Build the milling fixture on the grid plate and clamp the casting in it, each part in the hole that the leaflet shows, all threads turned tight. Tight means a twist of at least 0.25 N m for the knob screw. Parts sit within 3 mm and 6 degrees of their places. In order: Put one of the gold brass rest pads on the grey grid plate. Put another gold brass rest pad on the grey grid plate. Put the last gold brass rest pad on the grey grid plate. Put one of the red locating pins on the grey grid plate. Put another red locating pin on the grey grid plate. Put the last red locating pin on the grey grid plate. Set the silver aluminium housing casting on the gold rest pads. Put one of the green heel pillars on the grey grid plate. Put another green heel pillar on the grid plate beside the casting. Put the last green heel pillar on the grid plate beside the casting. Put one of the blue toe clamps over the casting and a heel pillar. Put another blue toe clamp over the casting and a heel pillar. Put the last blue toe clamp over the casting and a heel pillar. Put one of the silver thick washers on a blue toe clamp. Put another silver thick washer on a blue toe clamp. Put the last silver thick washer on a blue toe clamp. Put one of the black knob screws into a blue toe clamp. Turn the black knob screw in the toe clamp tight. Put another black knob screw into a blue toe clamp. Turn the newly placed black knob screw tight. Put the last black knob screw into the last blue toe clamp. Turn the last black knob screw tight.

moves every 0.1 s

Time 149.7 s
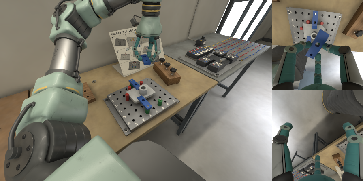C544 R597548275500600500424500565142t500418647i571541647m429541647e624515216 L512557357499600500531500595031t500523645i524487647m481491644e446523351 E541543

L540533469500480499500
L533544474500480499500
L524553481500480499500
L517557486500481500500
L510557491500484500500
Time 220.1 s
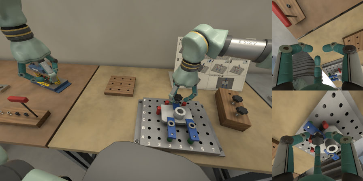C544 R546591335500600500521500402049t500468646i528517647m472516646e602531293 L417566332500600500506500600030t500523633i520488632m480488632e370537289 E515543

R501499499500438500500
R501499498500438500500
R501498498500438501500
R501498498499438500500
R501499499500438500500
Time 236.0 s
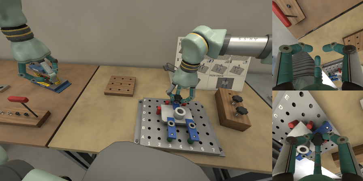C544 R546592335500600500599500513031t500477646i521511646m480512646e601526291 L417566332500600500506500600030t500523633i520488632m480488632e370537289 E515543

R500499498501562500500
R500498498500562500500t500512495i484492492m514491493
R500498498500562500500
R501498498500562500500t500514494i482492491m515489492
R501498498501562500500t500516493i479491489m517488490
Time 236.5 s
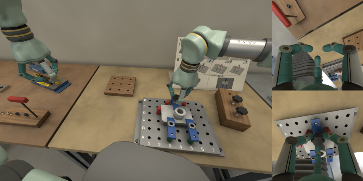C544 R546592335500600500572500431031t500477646i521511646m480512646e602530292 L417566332500600500506500600030t500523633i520488632m480488632e370537288 E515543

R500498498501562500500t500514494i481492491m516489492
R500498498501562500500t500516493i480491490m518488491
R500498498500562500500t500517492i477489488m520487489
R500498498500562500500t500518491i476489487m521486488
R500498498500561500500
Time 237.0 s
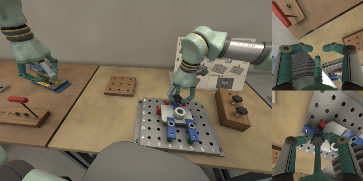C544 R546592335500600500471500404030t500477646i520511646m480512646e603534293 L417566332500600500506500600030t500523633i520488632m480488632e370537288 E515543

R500498498500561500500i477489487m521487488
R500498498500562500500
R500498498500562500500
R500498498500562500500
R499498498500561500500
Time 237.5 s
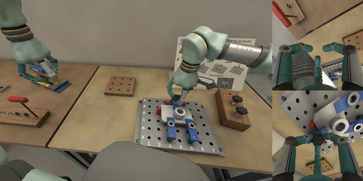C544 R546592335500600500408500462030t500477646i520511646m480512646e603538294 L417566332500600500506500600030t500523633i520488632m480488632e370537288 E515543

R499498498500562500500
R499498498500562500500t500519491i476488487m522486487
R499498498500561500500e498516504
R499498498500555500500
R500498498500546500500
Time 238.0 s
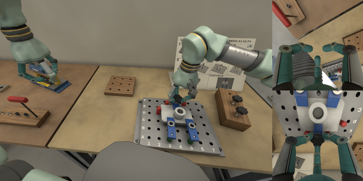C544 R546592335500600500422500563030t500477646i520511646m479511646e603544295 L417566332500600500506500600030t500523633i520488632m480488632e370537288 E515543

R500498499500529500500i477488487
hold
Rt500517492i480490489m520488489
Rt500519491i477488487m522487487
hold
Rt500514494i482491491m517490491
R500498499500499500500t500505499i494497498m506496498
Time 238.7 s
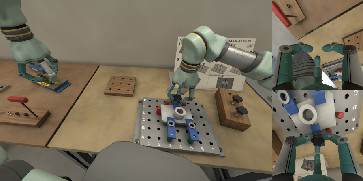C544 R546592335500600500441500580030t500477646i520511646m479511646e603546296 L417566332500600500506500600030t500523633i520488632m480488632e370537289 E515543

R500498498500496500500t500499500i501500500m499500500
R500498498500483500500t500498500i502501500m498501500
R500499498500469500500t500497500i503502500m498502500
R501499499500454500500t500496500i504502500m498503500
R501499499500445500500t500493500i506503500m496504500
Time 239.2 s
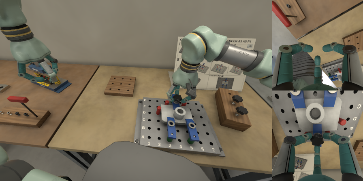C544 R546592335500600500417500555039t500472647i523513646m475513647e603543295 L417566332500600500506500600030t500523633i520488632m480488632e370537289 E515543

R501499499500440500500t500493499m496504500
R501498499500439500500t500497500m497502500
R501499499500438500500i502501500
R501499498500438500500
R501499498500438500500
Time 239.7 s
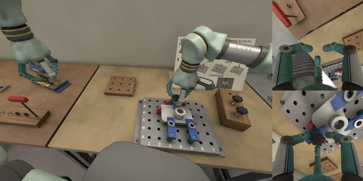C544 R546592335500600500408500462049t500467647i528516646m472516647e603537294 L417566332500600500506500600030t500523633i520488632m480488632e370537289 E515543

R501498499500438500500
R500498499499438500500
R500499499499438500500
R500499498499438500500
R501499499500438501500
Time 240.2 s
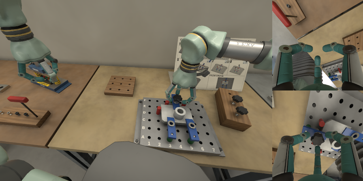C544 R546592335501600500482500402049t500468647i528516646m472516647e602532293 L417566332500600500506500600030t500523633i520488632m480488632e370537289 E515543

R501499498500439501500
R501499499500439501500
R501498499500438500500
R501498499500438500500
R501499499500438500500
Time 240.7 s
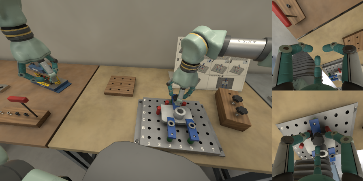C544 R546592335500600500565500424049t500468647i528516646m472516647e601528292 L417566332500600500506500600030t500523633i520488632m480488632e370537289 E515543

R501499498500438500500
R501499498500438500500
R500498498500438500500t500501500
R500499499499438500500t500504499i495497499m505497499
R500499499499438500500t500502500i498499500m502499500
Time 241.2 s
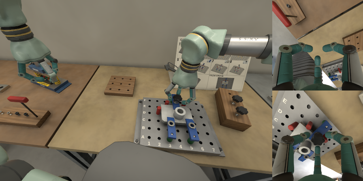C544 R546592335500600500597500524047t500469647i528516646m472516646e601525291 L417566332500600500506500600030t500523633i520488632m480488632e370537289 E515543

R501499499499439501500t500505499i494497499m506497499
R501499499500440501500t500499501i501501501m499500501
R501499499500445501500t500499500
R501499498500453500500t500503501i498499501m502499501
R500499498500471500500t500505500i496498500m505498500
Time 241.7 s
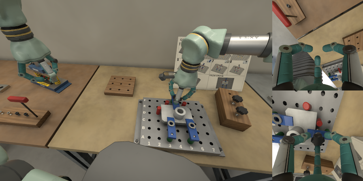C544 R546592335500600500541500591043t500471647i526515647m474514647e600523291 L417566332500600500506500600030t500523633i520488632m480488632e370537289 E515543

R500499499500489500500t500505500i495497500m505497500
Rt500506500i495497500m505497500
R501499499500503500500t500505500i495497500m501499500
Rt500505498i494496497m508496497
Rt500514493i482490490m520489489
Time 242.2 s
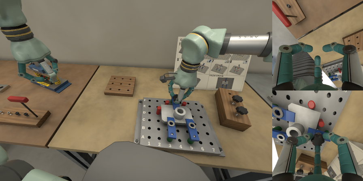C544 R546592335500600500533500594033t500477647i521512647m478513648e600523291 L417566332500600500506500600030t500523633i520488632m480488632e370537289 E515543

Rt500519490i476486485m526485484
Rm525486486
Ri477487487
R501498499500502500500
R501498499500515500500
R501498499501530500500
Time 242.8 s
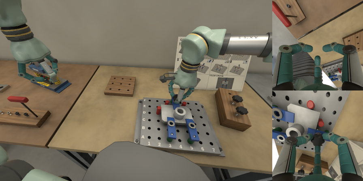C544 R546592335500600499539501592030t500478646i521511646m480512646e600523291 L417566332500600500506500600030t500523633i520488632m480488632e370537289 E515543

R500498499501546500500
R500498499501556500500
R500498499500561500500i476489487m523485487e501509503
R501498499500562500500
R501498498501562500500
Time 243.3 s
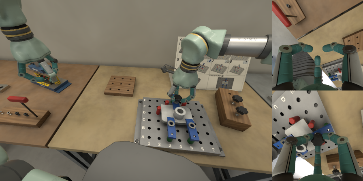C544 R546592335500600500595500531030t500478646i521511646m480512646e601526291 L417566332500600500506500600030t500523633i520488632m480488632e370537289 E515543

R501498498501562500500
R501498498501562500500
R501498498500563500500
R501498498500563500500
R500498498500563500500t500519491i474488486m524484486
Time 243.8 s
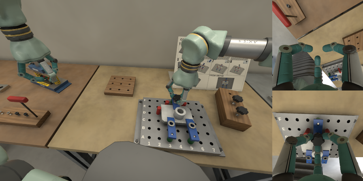C544 R546592335500600500577500437030t500478646i521511646m480512646e602528292 L417566332500600500506500600030t500523633i520488632m480488632e370537289 E515543

R500498498500562500500t500522489i471487483m527482483
R500498498500562499500t500524487i468485480m529481480
R500498498500562499500t500525486i467484478m531480478
R500498498500562499500i467485478
R500498498501562500500
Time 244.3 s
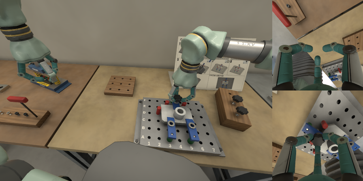C544 R546592335500600500489500401030t500478646i520511646m480512646e602532293 L417566332500600500506500600030t500523633i520488632m480488632e370537288 E515543

R500498498501563500500
R500498497501563500500e500513504
R499498498500562500500
R499498498500562500500
R499498498500561500500
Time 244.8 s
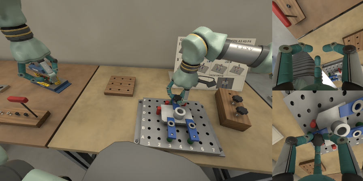C544 R546593335500600500410500456030t500478646i520511646m480512646e603537294 L417566332500600500506500600030t500523633i520488632m480488632e370537288 E515543

R499498498500558500500
R499498498500553500500
R499498498500542500500
R499497498500532500500
R499497498500525500500
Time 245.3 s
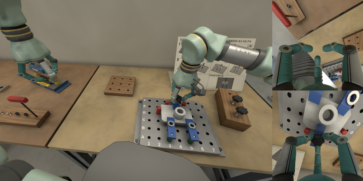C544 R546593335500600500405500531030t500478646i521511646m480512646e603541294 L417566332500600500506500600030t500523633i520488632m480488632e370537288 E515543

R499498498500524500500
R499498498500524500500m530479479
R499497498500523500500
R499497498500518500500i465488478m528478479
R499497498500513500500
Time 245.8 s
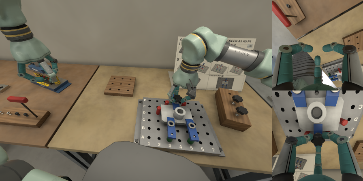C544 R546593335500600500422500563030t500478646i522509646m482514646e603544295 L417566332500600500506500600030t500523633i520488632m480488632e370537288 E515543

R499497498500510500500i464490478m526476479
R499498498500509500500
R499498498500508500500
R499497498500508500500
R499497498500509500500i463491478m525474479
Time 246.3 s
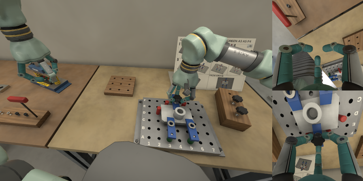C544 R546593335500600500431500572030t500478646i522509646m482514646e603544295 L417566332500600500506500600030t500523633i520488632m480488632e370537288 E515543

R499497498500509500500
R500499498500498500500
Ri462493478m525473479
hold
hold
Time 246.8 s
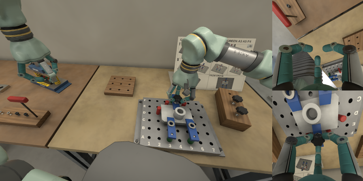C544 R546593335500600500431500572029t500478646i521510646m481513646e603544295 L417566332500600500506500600030t500523633i520488632m480488632e370537289 E515543

hold
R501498499t500517492i474492486m520482487
R501497499t500504498i493499498m505495498
Rt500499500i501500500m499500500
R500497499t500498500i501502500m498501500
R500497499t500497500i502502500m497501500
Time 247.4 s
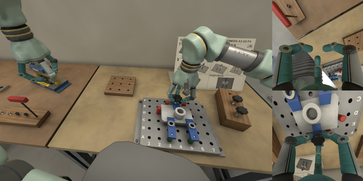C544 R546592335500600499431501573034t500476646i524510647m480515647e603544295 L417566332500600500506500600030t500523633i520488632m480488632e370537289 E515543

Rt500495500i503503500m495502500
Rt500494500i503504500m495501500
Rt500496500
hold
Rm499499500 E497500
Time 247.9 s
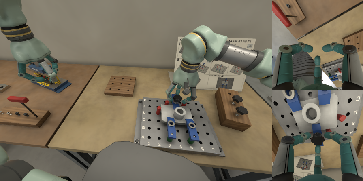C544 R546592335500600499432501573045t500470646i526515647m474516647e603544295 L417566332500600500506500600030t500523633i520488632m480488632e370537289 E515543

Rm499499500 E481500
E452500
E418500
E393500
E386500
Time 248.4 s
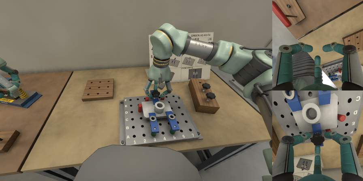C544 R522592342500600499418501557045t500470646i527515647m473515647e586544316 L397566312500600500485500599030t500523633i520488632m480488632e361537260 E503543

E400500
E431500
hold
hold
hold
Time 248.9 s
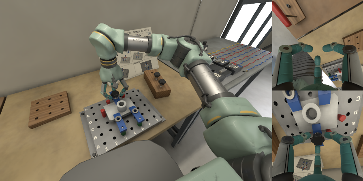C544 R474592342501600500402501518045t500470646i527515647m473515647e543544343 L372566262500600500446500584030t500523633i520488632m480488632e360537200 E479543

hold
hold
hold
R502492499
R503485500
R508479502500496500500
